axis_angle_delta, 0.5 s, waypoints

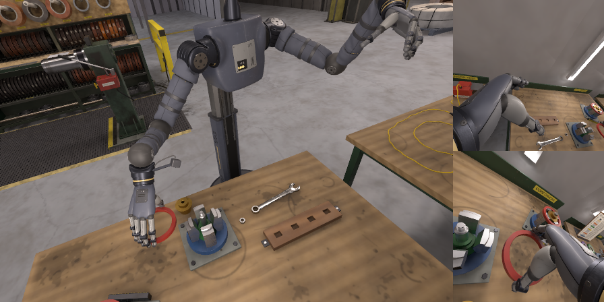R 410 -638 140, 1 -1 -100, 80 -60 1, 96, tips 15 -19 119, 21 114 120, 4 114 122, -12 110 120, -28 104 102. L 616 95 516, -4 -80 -60, -100 7 -2, 96, tips 15 12 123, 21 -106 124, 4 -106 125, -13 -107 122, -28 -104 102. Camera 886 -656 722, -65 42 -63, 61 79 -10

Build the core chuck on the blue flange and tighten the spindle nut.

right position: 4.6 9.3 8.3; rotation: 0.00 0.00 -1.00 19.1; thumb: -0.2 0.8 0.2; index: -0.1 -0.9 0.3; middle: 0.0 -0.5 0.1; ring: 0.1 -0.5 0.2
left position: 0.0 0.1 0.0; rotation: -0.94 -0.35 0.03 0.1
